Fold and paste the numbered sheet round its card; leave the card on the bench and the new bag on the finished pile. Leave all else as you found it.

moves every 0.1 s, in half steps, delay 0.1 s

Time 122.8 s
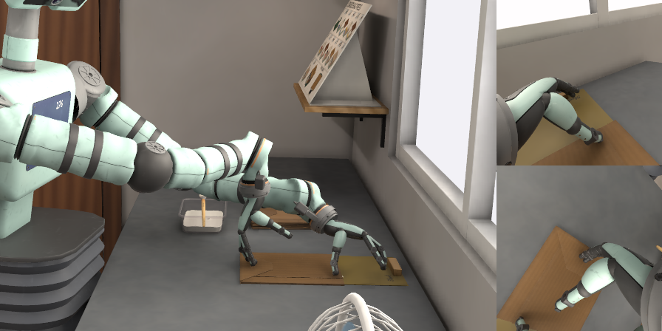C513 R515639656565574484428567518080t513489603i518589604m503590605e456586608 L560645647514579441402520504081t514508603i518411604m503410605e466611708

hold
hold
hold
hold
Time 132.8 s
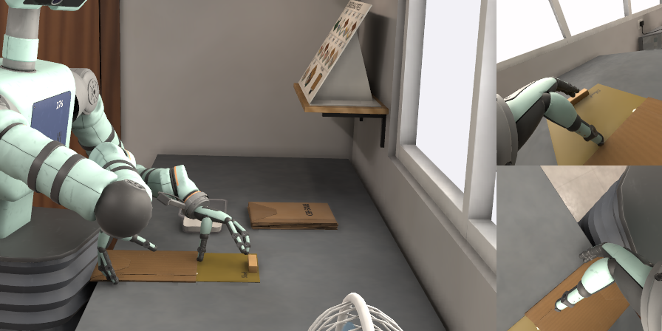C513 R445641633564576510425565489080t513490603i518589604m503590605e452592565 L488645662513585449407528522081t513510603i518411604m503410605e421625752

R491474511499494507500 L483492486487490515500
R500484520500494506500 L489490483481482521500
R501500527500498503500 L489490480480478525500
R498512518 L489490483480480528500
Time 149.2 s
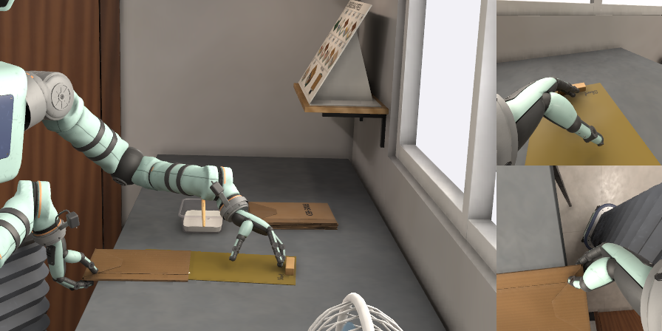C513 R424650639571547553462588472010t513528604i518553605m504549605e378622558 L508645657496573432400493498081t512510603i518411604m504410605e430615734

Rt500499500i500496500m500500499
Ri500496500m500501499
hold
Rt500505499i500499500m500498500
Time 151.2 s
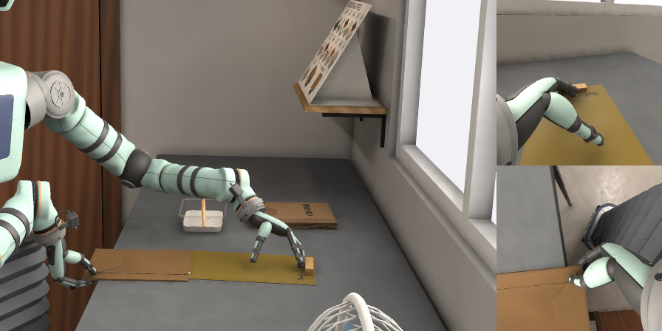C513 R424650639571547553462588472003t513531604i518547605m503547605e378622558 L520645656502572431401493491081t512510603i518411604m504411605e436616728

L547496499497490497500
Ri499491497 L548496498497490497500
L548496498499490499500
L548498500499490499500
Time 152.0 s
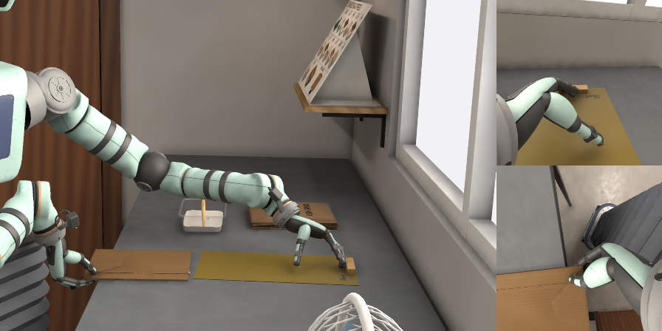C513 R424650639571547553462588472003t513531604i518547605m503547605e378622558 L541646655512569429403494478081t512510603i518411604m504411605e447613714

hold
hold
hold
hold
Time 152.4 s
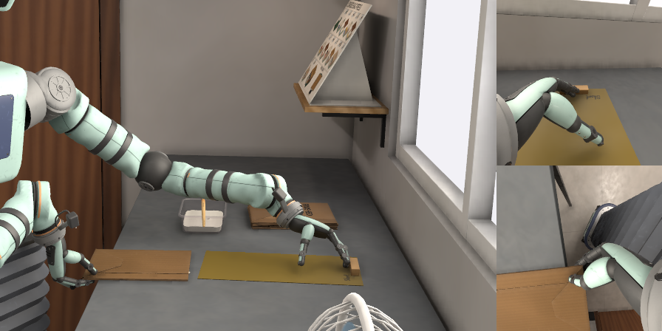C513 R424650639571547553462588472003t513531604i518547605m503547605e378622558 L543646656513569429403495477081t512510603i518411604m504411605e447613713

L491472503
R499494499 L482444507501500499500
R497478500503500497500 L463428520511502492500
R500460500506500492500e501498496 L443422531520504483500
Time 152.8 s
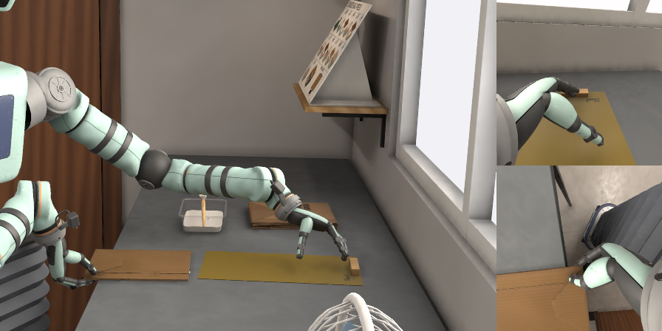C513 R425650639571547553462588472003t513531604i518547605m503547605e379622558 L542640656513570430403495477081t512510603i518411604m504411605e447612716

R507446499507500490500e507494496 L426424542527506476500
R514438500507500490500e516486496 L418428548534506472500
R525432500507500490500e524478499 L413430549538508471500
R535426499507500490500e530472499 L413430549538508471500
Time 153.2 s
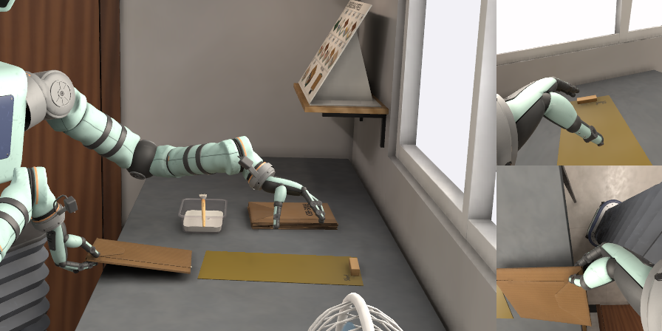C513 R427639639574540555468592476002t513531604i517546605m503546605e380620557 L528625666524579444403516481081t512510603i518411604m504411605e438610732

R538424499507500490500 L413432549537508472500
R537426500507500490500 L412432550537508472500
R530436499507500490500 L411432549538508471500
R521450499506500492500 L416436546537508472500
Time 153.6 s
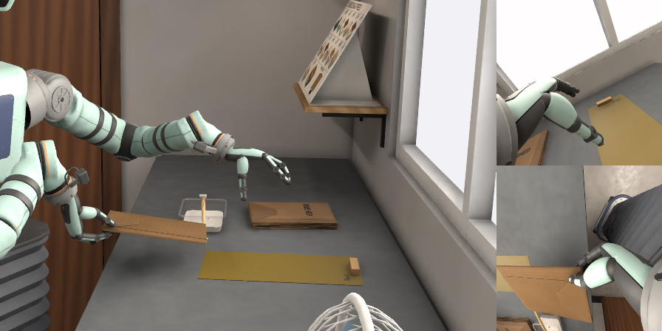C513 R435623639576532557474595481002t513531604i517545605m503546604e388613557 L510611678540585466409541494081t512510603i518411604m504411605e426602748

R511472500e507494504 L430446538530506476500
R503490500 L447460529523504483500
L472478517513502490500
L490492504
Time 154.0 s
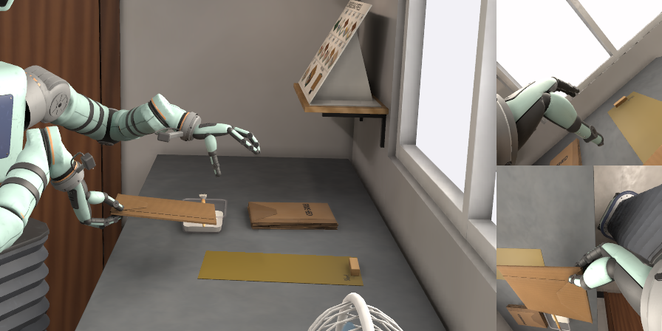C513 R438617639577528558477596483002t513531604i517545605m503546604e390610558 L495599687554582483418556509081t512510603i518411604m504411605e414595757

hold
hold
L497496500
hold
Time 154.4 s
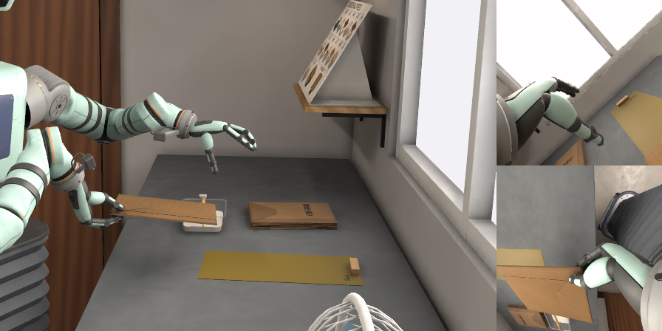C513 R439617639577528558477596483002t513531604i517545605m503546604e390611558 L495599687556582484419557510081t512510603i518411604m504411605e413595758

R496496499
L496496501
Rt501516494i500494497
L496496499
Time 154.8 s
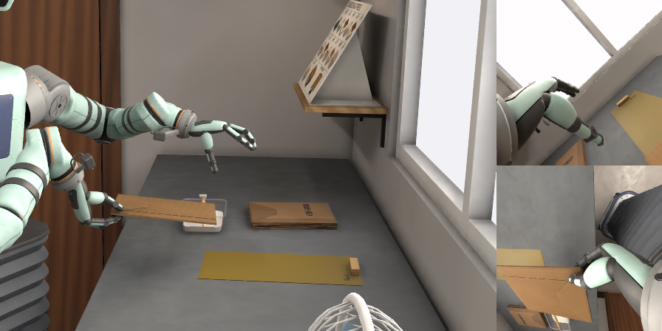C513 R438617639577528558478596483002t513531604i517545605m503546604e390610557 L494599688556582484419557510081t512510603i518411604m504411605e412595758

hold
hold
B500502503
B501508511
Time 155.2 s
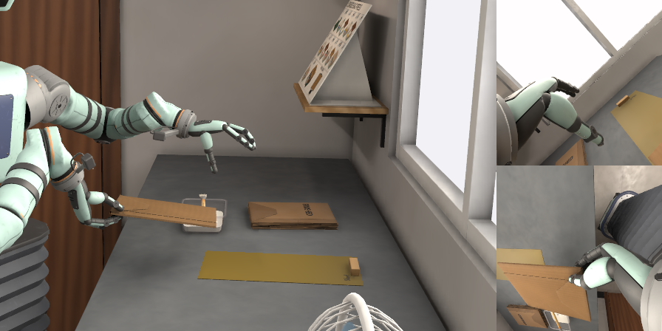C513 R438617639577528558478596483002t513531604i518546604m503546604e390610557 L494599688556582484419557510081t512510603i518411604m504411605e412595758

B502516523
B502524536
B503532547
B503539557
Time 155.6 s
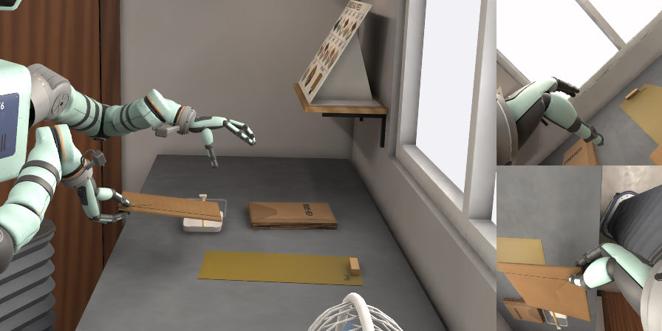C513 R442617649573527563479596482002t513531604i518546604m503546604e399610566 L494598701557582488418557505081t512510603i518411604m504411605e408595767

R499498504 B503544564
B503547570
B503550574
B503551576
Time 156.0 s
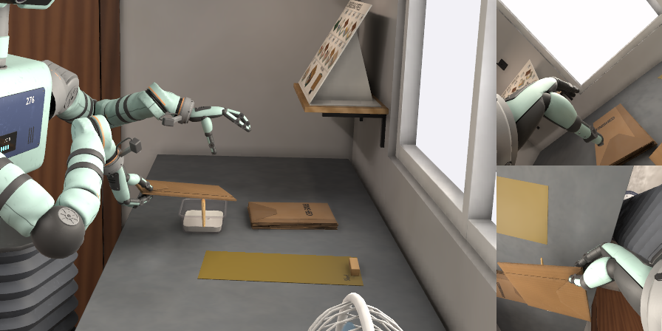C513 R449617684560528575482596478002t513531604i518546604m503546604e423610593 L491599745558582499419557489081t512510603i518411604m504411605e393595792

B503551575
B503549572
B503546567
B503541560
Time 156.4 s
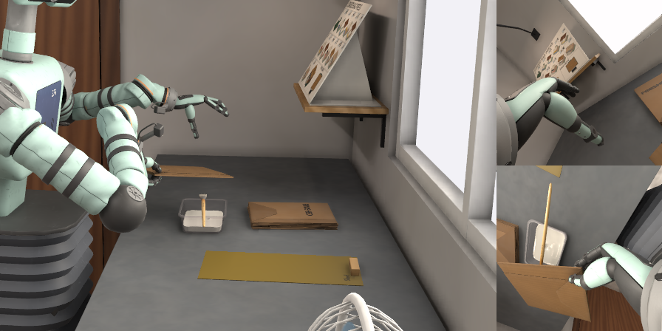C513 R449617725541528587488596475002t513531604i518546604m503546604e444610630 L476599794556582512423557470081t512510603i518411604m504411605e370595818

B503535552
B502528542
B502521530
B501512518
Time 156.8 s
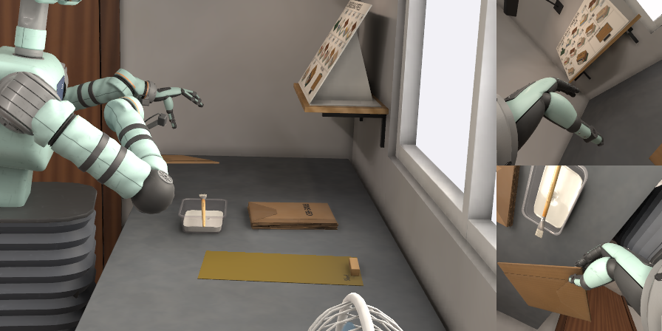C513 R443617754527528592492596473002t513531604i518546604m503546604e454611658 L458599826554582521429557458081t512510603i518411604m504411605e351595832

hold
hold
hold
hold
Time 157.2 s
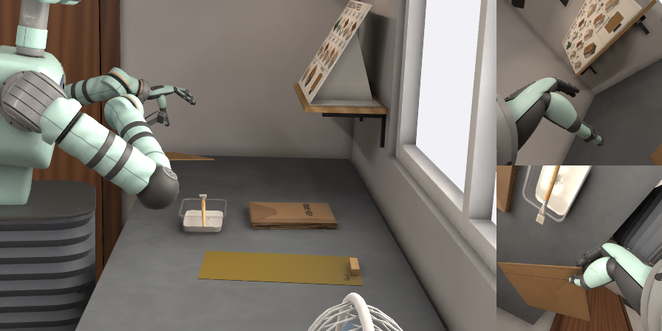C513 R441617759524528593493596473002t513531604i518546604m503546604e455611664 L454598832553582523431557456081t512510603i518411604m504411605e347595835

hold
hold
hold
hold
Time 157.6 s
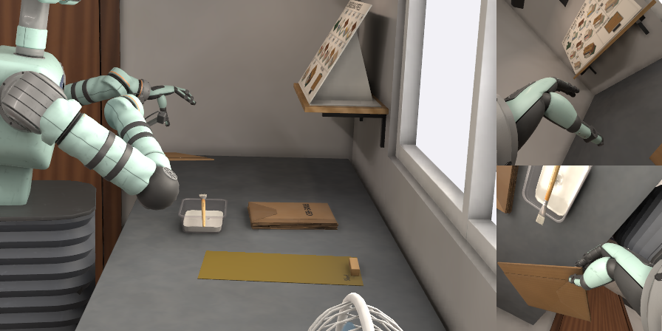C513 R441617759524528593493596473002t513531604i518546604m503546604e455611665 L454599832553582523431557456081t512510603i518411604m504411605e346595835

hold
hold
R526496486500504500500
R555496471500510500500
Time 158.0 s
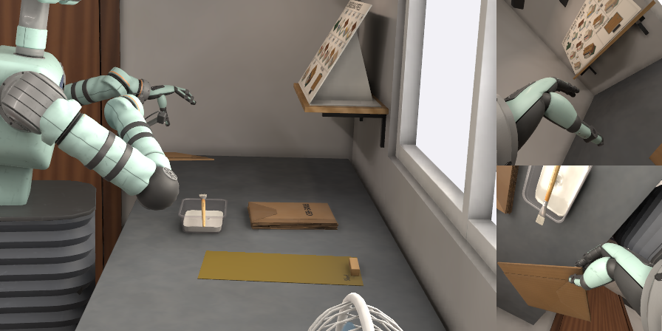C513 R441617759524528593493596473002t513531604i518546604m503546604e455611665 L454598831553582523431557456081t512510603i518411604m504411605e346595835

R574496458500514500500e510494451
R582496452500516500500e507494448
R588496453499516501500e507492448
R587494454499516499500e507488453
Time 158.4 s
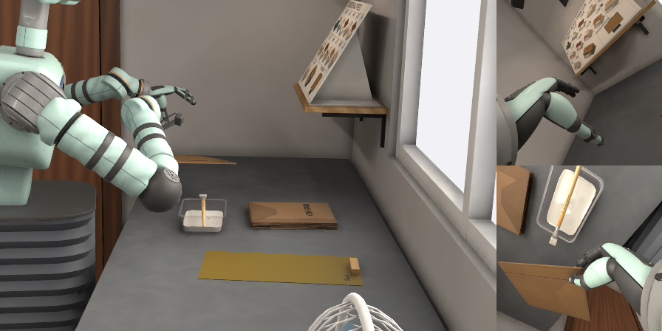C513 R457617751532528590490596473002t513531604i518546604m503546604e457609654 L454599832553582523431557456081t512510603i518411604m504411605e346595835

R587494454499516499500e505488456
R587494454500516500500e505488459
R587494454500516500500e503488463
R587496454500516500500e503488469
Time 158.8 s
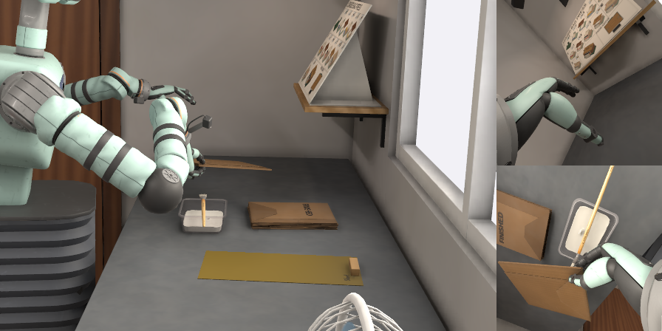C513 R477616741542529586487596474002t513531604i518546604m503546604e459606644 L454599832553582523431557456081t512510603i518411604m504411605e346595835

R587496454499518499500e503488475
R587496454499518499500e503488480
R587496454499516501500e503486483
R581502457499514501500e504488490
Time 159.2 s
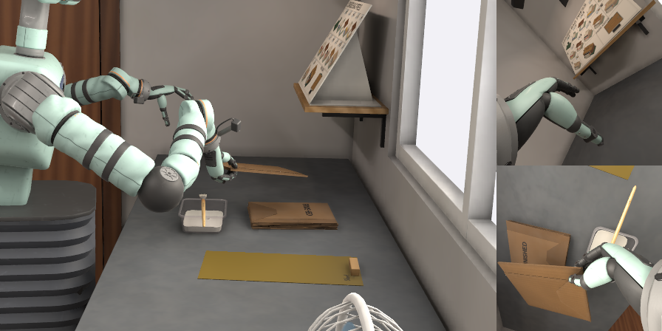C513 R497616731552530580483595475002t513531604i518546604m503546604e459604638 L454599832553582523431557456081t512510603i518411604m504411605e346595835

R562522464494512503500e503496497
R541544476489510506500e501504507
R520554489489506508500e498510516
R507558496489502508500
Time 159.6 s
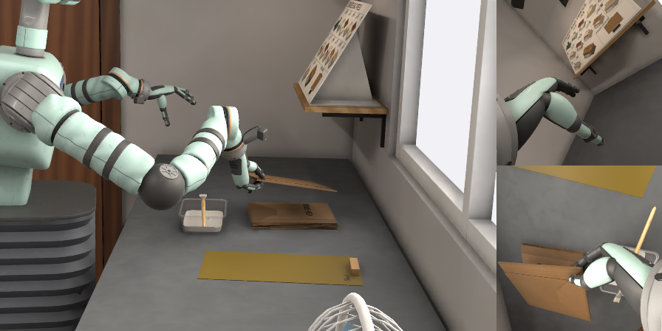C513 R512621724558536573478593472002t513531604i518546604m503546604e460602637 L454599831553582523431557456081t512510603i518411604m504411605e346595835

R499558499489500508500t502516494i499494498m501495498
R496556499487500510500
R499550499486500511500
R500542500484500513500
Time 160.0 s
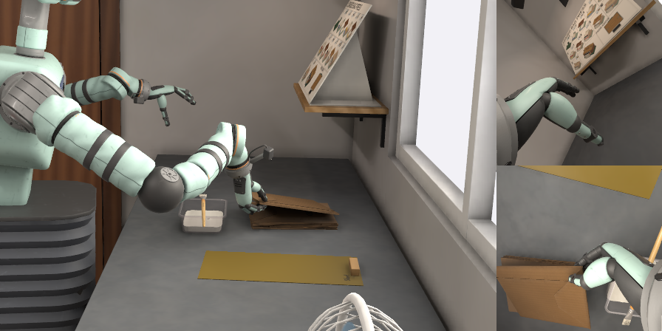C513 R513635723556546569471589464002t513532604i518547605m504546605e459605640 L454599832553582523431557456081t512510603i518411604m504411605e346595835

R500532500482500513500
R499524499482500513500i499491496
R499512499489500508500t500512495i499493497
R499502499496500504500t499510496i500494498m500495497
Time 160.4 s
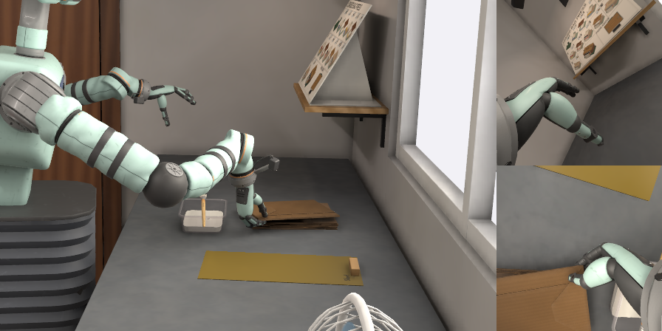C513 R513644723550560563463580453001t515533604i517547605m504547605e461603646 L454599832553582523431557456081t512510603i518411604m504411605e346595835

Rt499509497i500494498
Rm500496498
Rt499507498i500495499m500497499
R497498500496500504500t500503499i500498499m500499499
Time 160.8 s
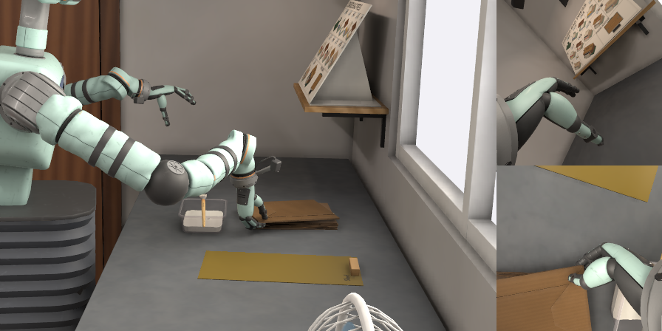C513 R513645723550561562462579452002t514532604i517548605m504547605e461603647 L454598832553582523431557456081t512510603i518411604m504411605e346595835

R499498501490500507500t500499500i500501500m500501500
R500496500489500508500
R500496500489500508500t500498500i500501500m500502500
R499496499489500508500t500498500i500501500
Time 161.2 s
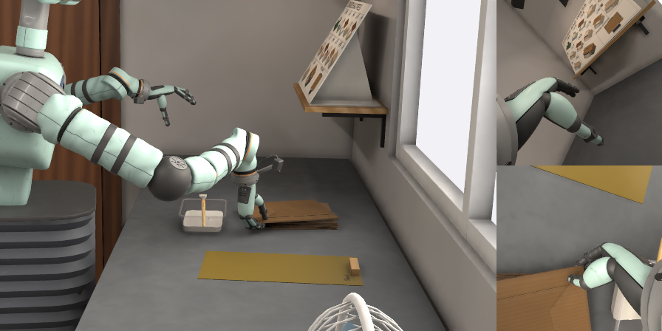C513 R513645723547566558458575448006t514530604i517550605m503548606e462601650 L454599832553582523431557456081t512510603i518411604m504411605e346595835

R500496497489500508500t500495500i500505500m500507500
R501496499489500508500t500490500i500509500m500509500
R500496500490500510500t499491500
Rt499495500
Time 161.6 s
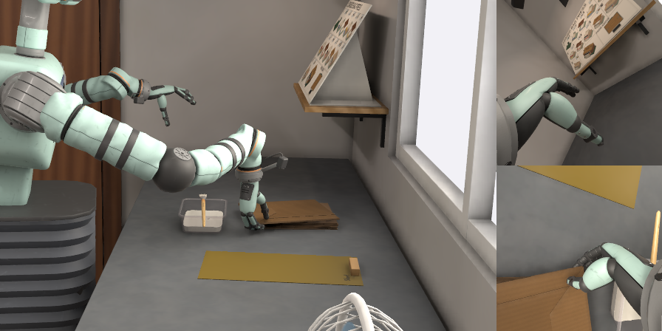C513 R513645723542574552454567442017t514525604i518556605m503555605e464598655 L454599832553582523431557456081t512510603i518411604m504411605e346595835

Ri500500499
Ri500499500
R496498496
R492498486
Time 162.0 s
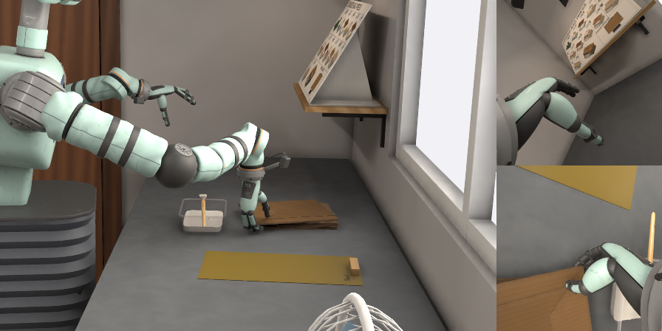C513 R513645723540576551452565441026t513520604i518559605m503558606e465597657 L454599832553582523431557456081t512510603i518411604m504411605e346595835

R486496474
R485496470
R486496472
R492486483
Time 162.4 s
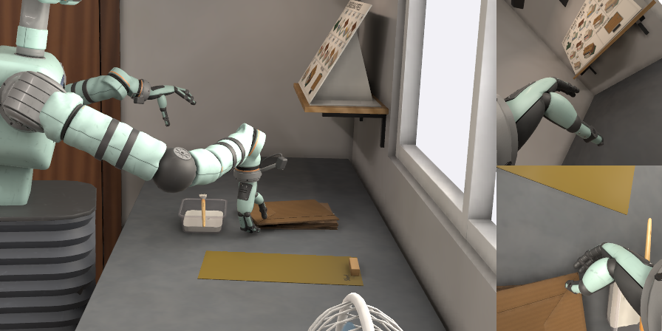C513 R511645719540576551452565441026t513520604i518559605m503558606e464598652 L454599832553582523431557456081t512510603i518411604m504411605e346595835

R499474496
R504478510
R513490518
R517496523
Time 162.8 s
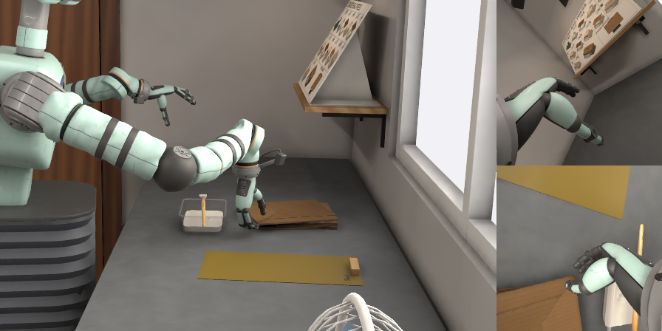C513 R510642718540576551452565441026t513520604i518559605m503558606e465596650 L454598832553582523431557456081t512510603i518411604m504411605e346595835

R515498521
R507498513499500499500
R500496503
hold
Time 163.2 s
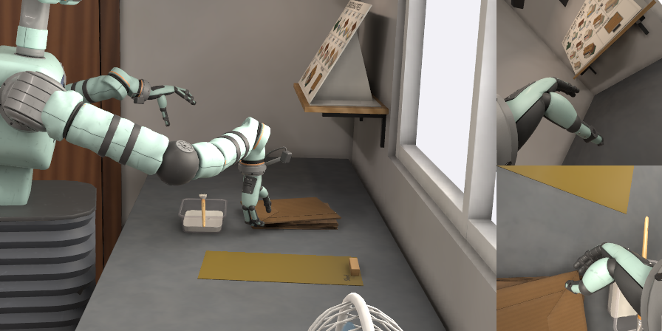C513 R513642723540577550452564440026t513520604i518559605m503558605e465595657 L454599832553582523431557456081t512510603i518411604m504411605e346595835

hold
R492478486t500497500i500503500m500503500
R485454476t500492500i500508500m500509500
R480432474503500500500t500487500i500513500m500514500
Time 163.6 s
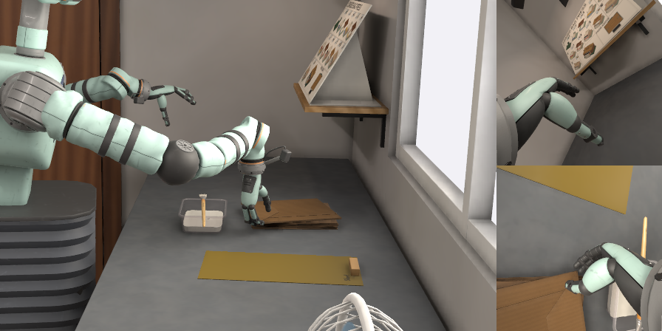C513 R513640722541577550452564440027t513519604i518560605m503559605e466594655 L454599832553582523431557456081t512510603i518411604m504411605e346595835

R480418474t500483500i500516500m500517500
R482412476503500497500t500482500i500517500m500517500
R482412476t500482499i500516499m500517500
R485424479503500500500
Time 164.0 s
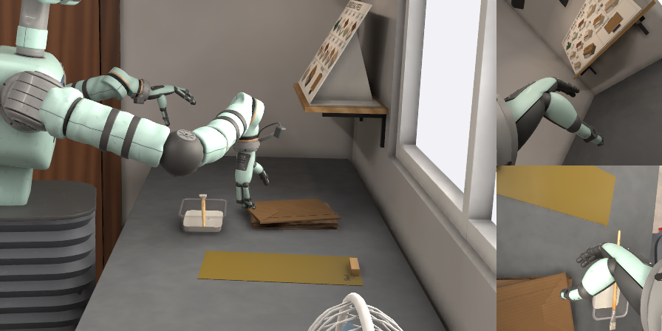C513 R509624717542575551453566441064t513502605i518578606m503578606e468586646 L454598832553582523431557456081t512510603i518411604m504411605e346595835

R490444484i500505499e504472484
R494468491
R497486494500500500500
hold
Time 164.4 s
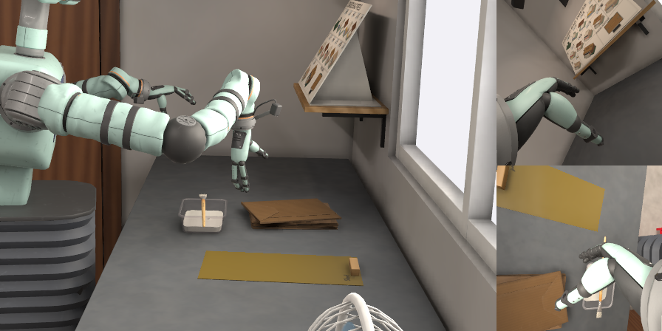C513 R507612714542574552453567442080t513490603i518589604m503589606e470579642 L454598832553582523431557456081t512510603i518411604m504411605e346595835

hold
hold
hold
hold
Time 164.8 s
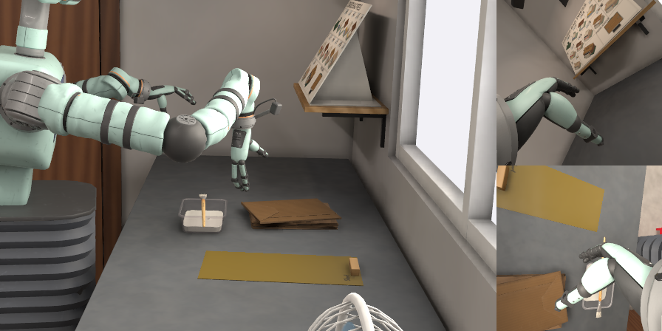C513 R507612713542574552453567442080t513490603i518589604m503589606e470579642 L454599832553582523431557456081t512510603i518411604m504411605e346595835

hold
hold
hold
hold
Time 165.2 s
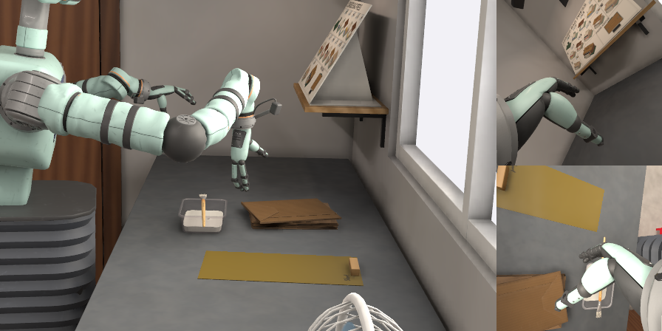C513 R507612713542574552453567442080t513490603i518589604m503589606e470579642 L454599832553582523431557456081t512510603i518411604m504411605e346595835

hold
hold
hold
hold
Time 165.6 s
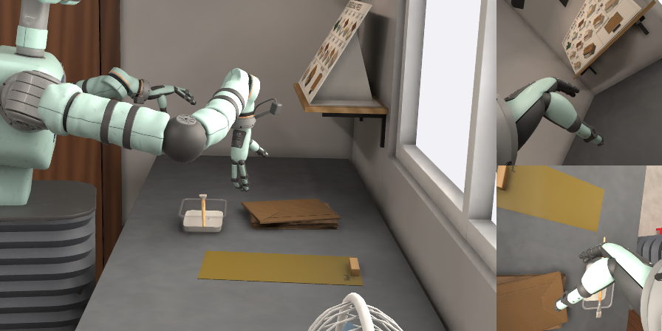C513 R507612713542574552453567442080t513490603i518589604m503589606e470579642 L454599832553582523431557456081t512510603i518411604m504411605e346595835

hold
hold
hold
hold
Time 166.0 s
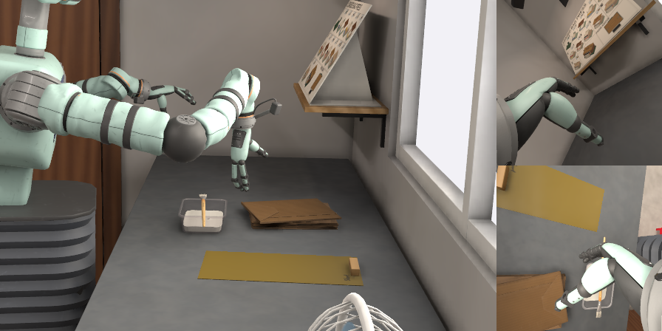C513 R507612713542574552453567442080t513490603i518589604m503589606e470579642 L454599832553582523431557456081t512510603i518411604m504411605e346595835

done
